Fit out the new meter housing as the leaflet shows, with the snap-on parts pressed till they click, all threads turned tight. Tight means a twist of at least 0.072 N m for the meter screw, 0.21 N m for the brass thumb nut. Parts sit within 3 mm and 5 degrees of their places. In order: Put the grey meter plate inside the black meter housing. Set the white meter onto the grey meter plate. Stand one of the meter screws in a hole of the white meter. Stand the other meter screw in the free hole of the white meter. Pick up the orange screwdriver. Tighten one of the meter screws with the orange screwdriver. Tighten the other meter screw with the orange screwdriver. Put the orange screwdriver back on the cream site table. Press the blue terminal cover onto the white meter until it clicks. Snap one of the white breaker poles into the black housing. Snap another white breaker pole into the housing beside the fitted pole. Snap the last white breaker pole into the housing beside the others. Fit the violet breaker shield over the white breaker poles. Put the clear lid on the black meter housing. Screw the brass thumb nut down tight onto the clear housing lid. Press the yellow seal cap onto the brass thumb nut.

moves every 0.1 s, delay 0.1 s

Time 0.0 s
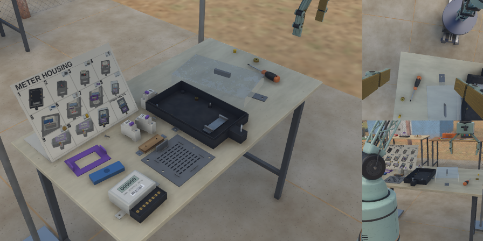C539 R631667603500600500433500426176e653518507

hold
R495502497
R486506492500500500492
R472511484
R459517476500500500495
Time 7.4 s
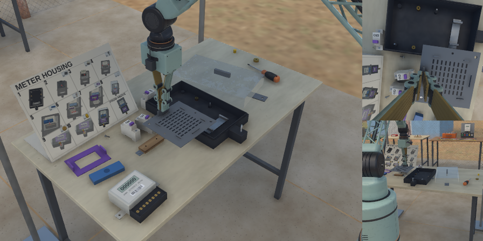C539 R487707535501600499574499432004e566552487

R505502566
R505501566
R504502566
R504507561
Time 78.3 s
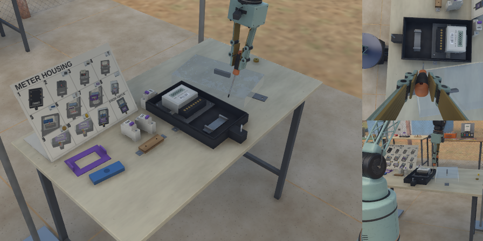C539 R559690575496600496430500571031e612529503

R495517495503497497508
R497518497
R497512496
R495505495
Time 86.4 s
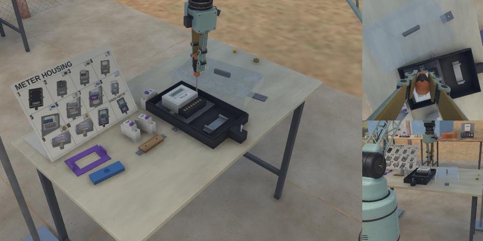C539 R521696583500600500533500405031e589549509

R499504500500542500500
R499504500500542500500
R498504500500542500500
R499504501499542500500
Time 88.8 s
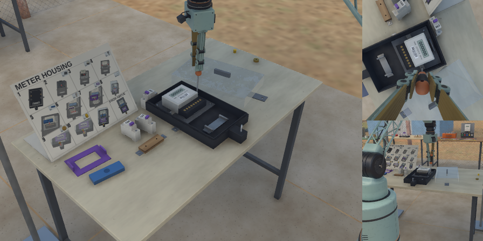C539 R520696585500600499472501596031e588550510

R500499499
R500496499500498500500
R500496499500489500500
R500498500500479500500
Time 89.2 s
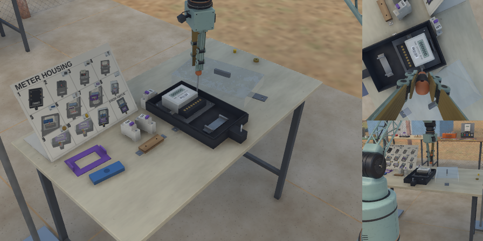C539 R520695584500600500466500594031e588549510

R499500500500469500500
R499499499500462500500
R499499499500459500500
R500500499500459500500
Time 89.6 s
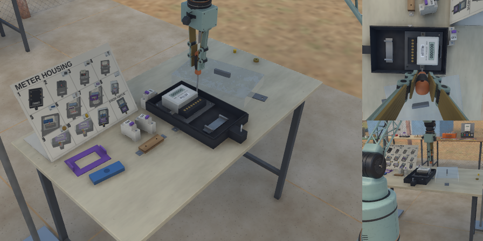C539 R520695584500600500429500570031e588549510

R500500499500459500500
R500500499500459500500
R500500499500459500500
R500500499500459500500
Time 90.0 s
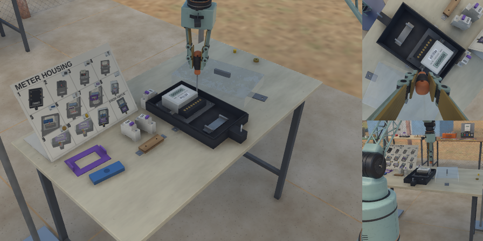C539 R520695584500600500400500510031e588549509

R500499499500458500500
R500499499500459500500
R501500500500459500500
R501500500500459500500
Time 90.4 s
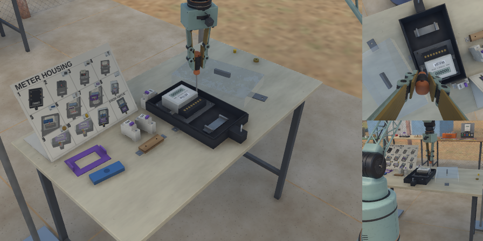C539 R520695583500600500413500451031e588549509

R501500500500458500500
R501499499500458500500
R501500499500459500500
R501499500500459500500
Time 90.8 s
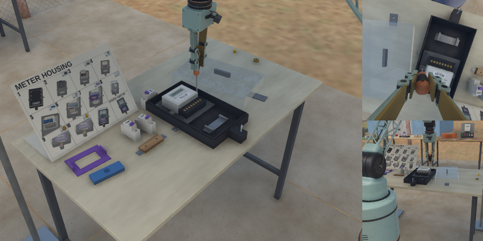C539 R520695583500600500451500413031e588549509

R500500500500459500500
R501500500500458500500
R501500500500458500500
R501499501500459500500
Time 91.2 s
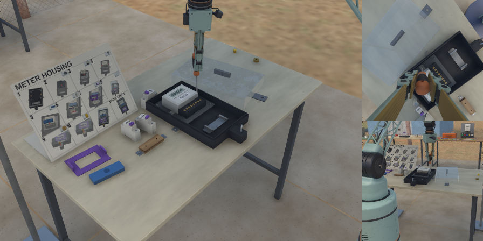C539 R521695583500600500517500402031e589549509

R501499501500459500500
R501500501500459500500
R500500500500459500500
R500500501500458501500
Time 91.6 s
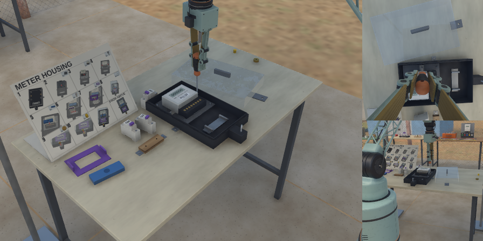C539 R521695583500600500570500429031e589549509

R500500501500458500500
R501500501500459500500
R500499501500459500500
R500499501500459500500
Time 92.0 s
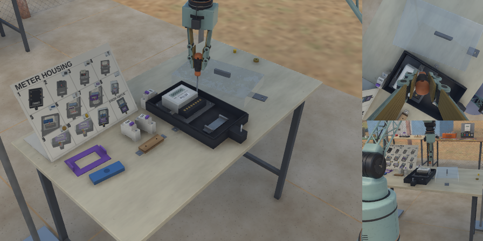C539 R521695584500600500598500483031e589549509

R500500501500459501500
R500500501500459500500
R500500501500465500500
R499500500500473500500
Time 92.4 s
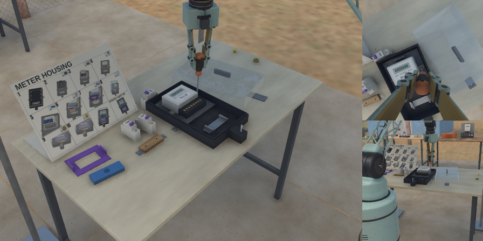C539 R521695584500600500594500534031e589549510

R500504500500484500500
R500506500500496500500
R500506500500510500500
R500504499500521500500
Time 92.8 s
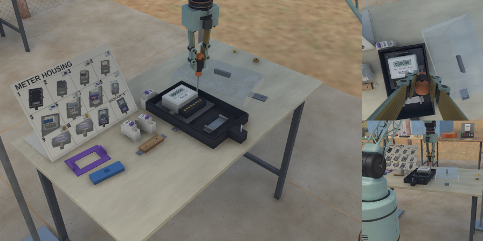C539 R521696584500600500589500547031e589550510

R500504499500532500500
R501504499500539500500
R500503499500542500500
R500503499500542500500
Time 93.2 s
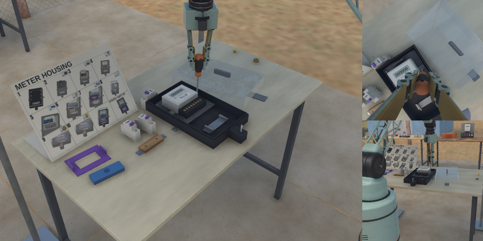C539 R521696584500600500600500496031e589549510

R500503499500542500500
R500503499500542500500
R500503499500543500500
R499503499499543500500
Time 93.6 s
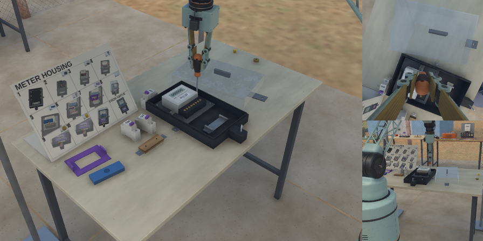C539 R521696583500600500580500440031e589549509

R500503500499542500500
R500503500500542500500
R499503499500543500500
R499503499500543500500
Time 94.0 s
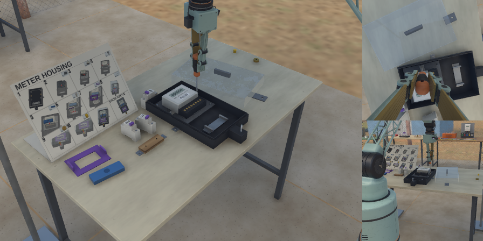C539 R521696583500600500530500405031e588549509

R499503500500542500500
R499503500499542500500
R499503500499542500500
R499503500500542500500
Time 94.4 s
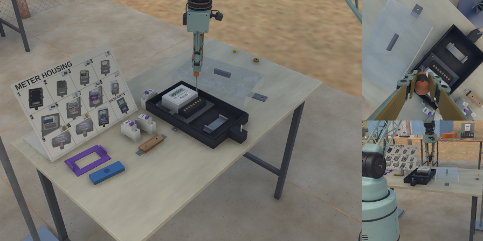C539 R520696583500600500471500404031e588549509

R499503500500543501500
R499503500500543501500
R499503501499542501500
R499503501499542501500
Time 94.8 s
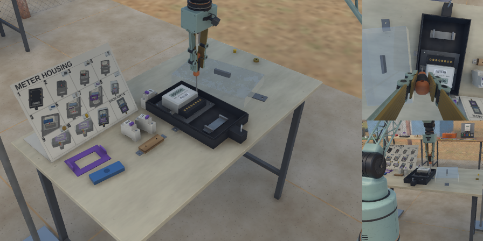C539 R520696583500600500421500439031e588549509

R499503501499543500500
R500503501500543501500
R500503501500542501500
R500503501500542501500
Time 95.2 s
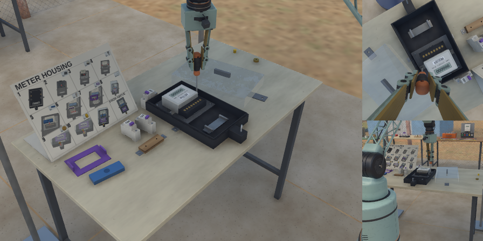C539 R520696584500600500400500495031e588550509

R500503501500542500500
R500503501500543500500
R500503501500543501500
R501503501500542501500
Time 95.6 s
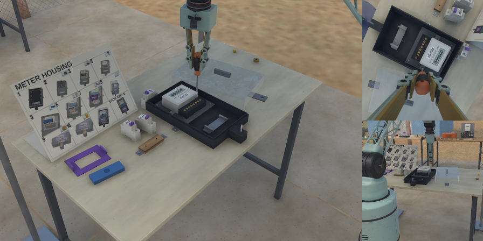C539 R520696584500600500416500554031e588550510

R501503501500542500500
R500503500500541500500
R500503501500536500500
R501503500500529501500
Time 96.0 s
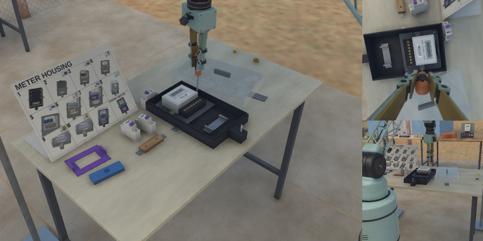C539 R520696584500600500458500591031e588550510

R501503500500517501500
hold
hold
hold
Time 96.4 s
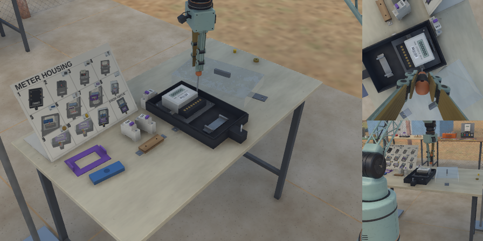C539 R520696585500600500472500596031e588550510

R500499500
R500496500500499500500
R500496499500490500500
R499498499500479500500
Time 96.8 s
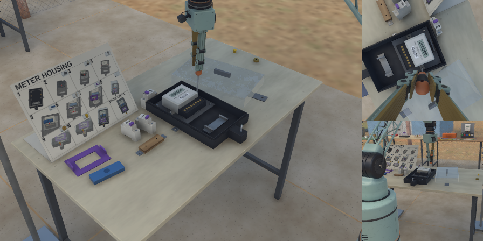C539 R520695584500600500467500594031e588550510

R499500499500468500500
R499499500500462500500
R500499500500459500500
R500500499500459500500
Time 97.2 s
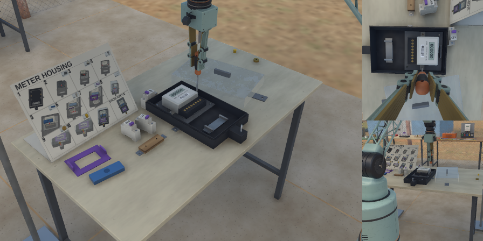C539 R520695584500600500424500565031e588550510

R500500499500459500500
R500500499500459500500
R500499499500459500500
R500500499500459500500
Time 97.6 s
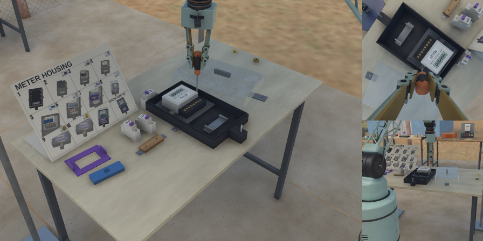C539 R520695584500600500401500517031e588549509

R500500499500458500500
R500500499500458500500
R501500499500459500500
R501499499500459500500
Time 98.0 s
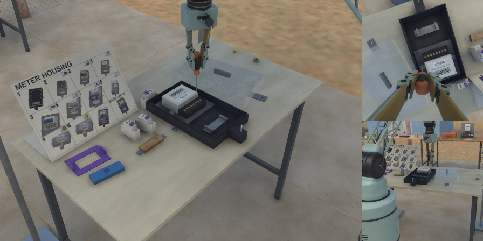C539 R520695583500600500413500450031e588549509

R501500500500459500500
R501499500500459500500
R501500500500459500500
R501499500500459500500
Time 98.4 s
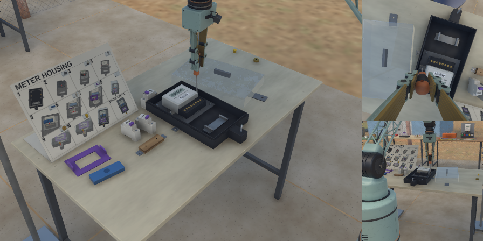C539 R521695583500600500457500410031e588549509

R501500500500458500500
R501500500500458500500
R500500500500459500500
R500499500500459500500
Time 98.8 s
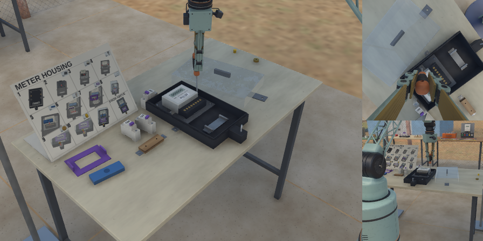C539 R521695583500600500517500401031e588549509

R501499500500459500500
R501500501500458501500
R501500501500458501500
R500500501500459500500
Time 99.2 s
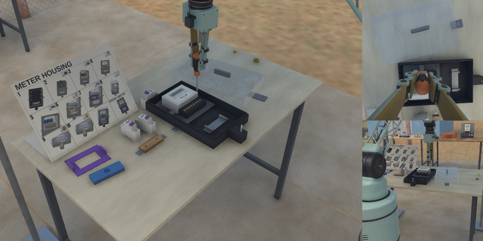C539 R521695583500600500565500424031e589549509

R500499501500459500500
R500500501500458500500
R501500501500459500500
R500500501501459500500
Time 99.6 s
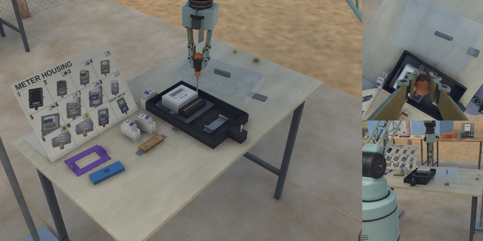C539 R521695584500600500597500475031e589549509

R500500501500459500500
R499499500500459500500
R499500501500465500500
R500500500500472500500
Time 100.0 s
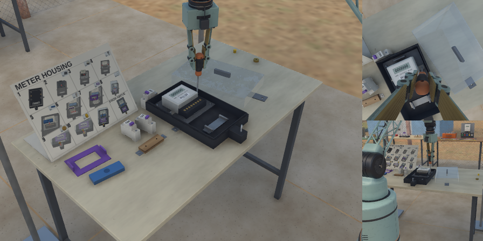C539 R521695584500600500592500539031e589549510

R500504500500484500500
R500506500500496501500
R500505500500510501500
R500504500500522500500
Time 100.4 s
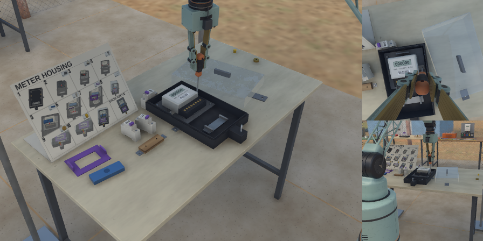C539 R521696584499600500588500547031e589549510

R500504500500532500500
R500504499500539500500
R501503499500542500500
R500503499500542500500
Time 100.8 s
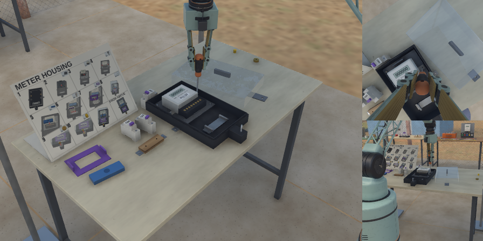C539 R521696584500600500600500496031e589549510

R500503499500542500500
R500503499500543500500
R500503499500543500500
R499503499499542500500
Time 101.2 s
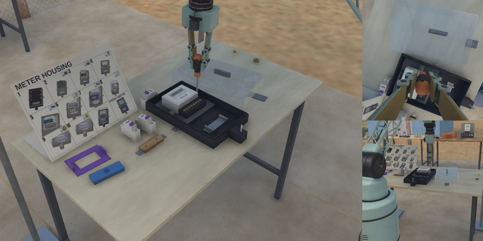C539 R521696583500600500580500440031e589549509

R499503499500542500500
R499503499500543500500
R500503499500543500500
R500503500499542501500
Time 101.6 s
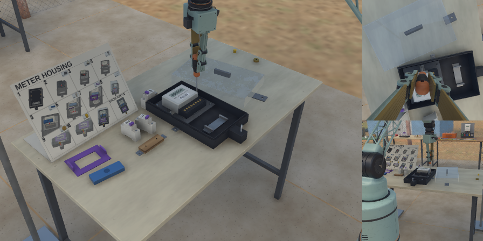C539 R521696583500600501531501405031e588549509

R500503500499542501500
R499503500499543500500
R499503500500543500500
R499503500500542500500
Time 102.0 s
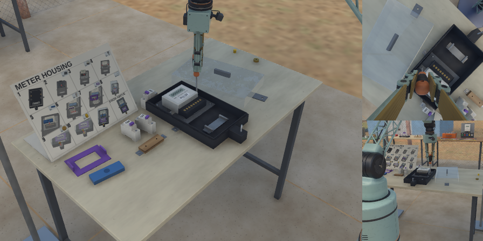C539 R520696583500600500470500405031e588549509

R499503500500542500500
R499503500499543500500
R499503500500543501500
R500503501500542501500
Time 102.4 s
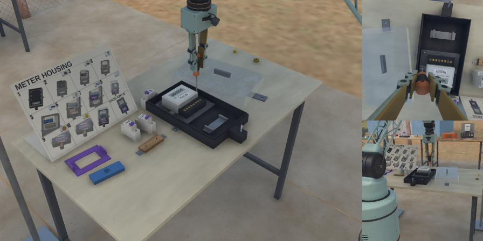C539 R520696583500600501421501439031e588549509

R500503501499542501500
R499503501499543500500
R500503501500543501500
R500503500500542500500
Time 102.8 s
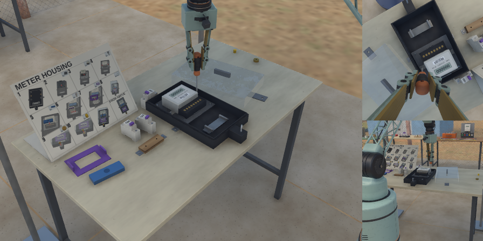C539 R520696584500600500401500488031e588550510

R500503501500542501500
R500503501500542501500
R500503501500543501500
R500503501500543501500
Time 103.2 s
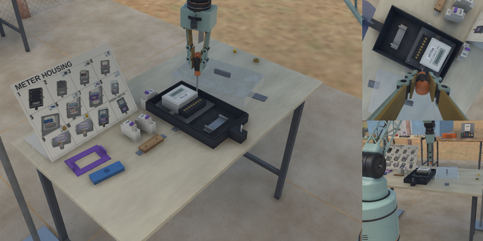C539 R520696584500600500412500547031e588550510

R500503501500543501500
R501503501500541501500
R501503501500536501500
R500503500500528501500
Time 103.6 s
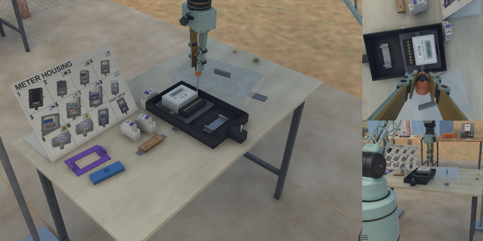C539 R520696584500600500458500591031e588550510

R500503500500517500500
hold
hold
hold
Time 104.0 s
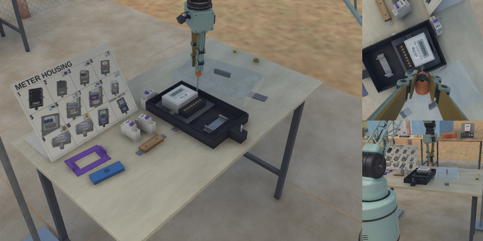C539 R520696584500600500472500596031e588550510

R500499500
R500496500500499500500
R500496499500490500500
R500498499500479501500
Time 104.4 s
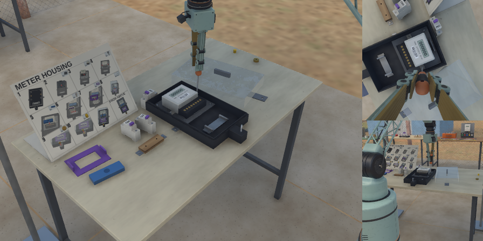C539 R520695584500600500466500594031e588550510

R500500499500468500500
R500499500500462500500
R499499500500459500500
R499500500500459500500
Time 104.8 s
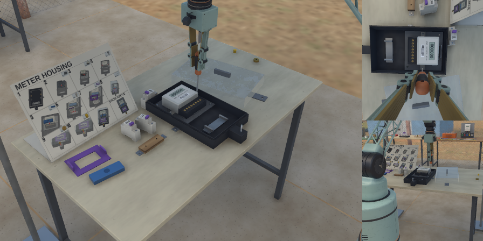C539 R520695584500600500424500565031e588549510

R499500499500459500500
R500500499500459500500
R500499499500459500500
R500500499500459500500
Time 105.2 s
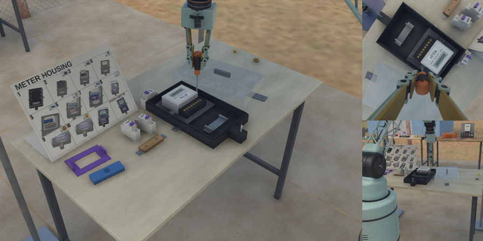C539 R520695584500600500400500510031e588549509

R500500499500459500500
R501500499500458500500
R501500499500458500500
R501500499500459500500
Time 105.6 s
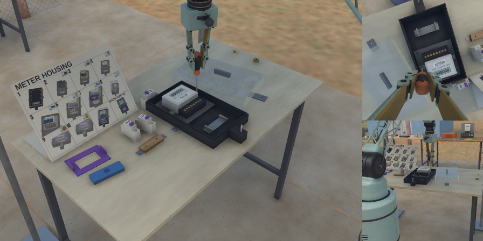C539 R520695583500600500413500450031e588549509

R500499500500459500500
R500499500500458500500
R501499500500459500500
R501500500500459500500
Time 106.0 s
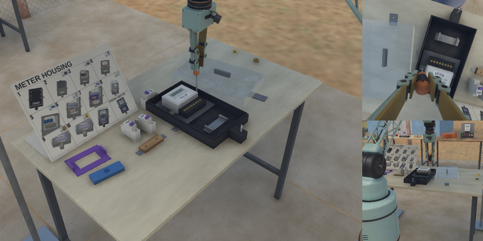C539 R520695583500600500457500410031e588549509

R501500500500459500500
R501500500500458500500
R501500500500458500500
R501499500500459501500
